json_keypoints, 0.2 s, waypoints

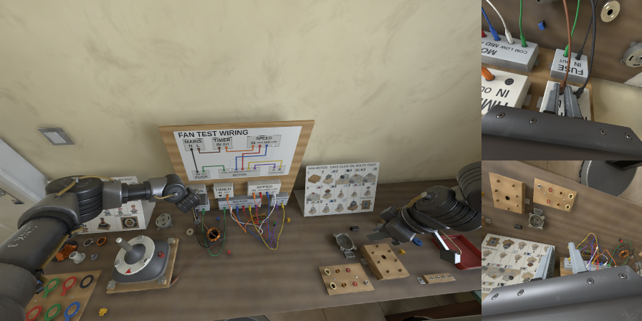R 324 -448 353, 17 10 -98, -48 88 1, 28. L 615 166 182, 57 0 -82, 0 100 0, 11. Base. Camera 132 -6 864, 74 -6 -67, -7 -100 0
{"right": {"points": [303.7, -459.6, 470.2, 335.8, -468.4, 352.5, 312.9, -426.7, 352.7]}, "left": {"points": [546.7, 166.5, 280.6, 614.8, 181.4, 181.7, 614.7, 150.7, 181.8]}, "base": [0.0, 0.0, 0.000]}

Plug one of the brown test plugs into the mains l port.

{"right": {"points": [305.1, -459.6, 469.8, 337.0, -468.3, 352.0, 314.1, -426.6, 352.3]}, "left": {"points": [565.4, 166.0, 280.3, 633.8, 175.5, 181.6, 633.7, 155.5, 181.7]}, "base": [-0.3, 0.0, 0.001]}
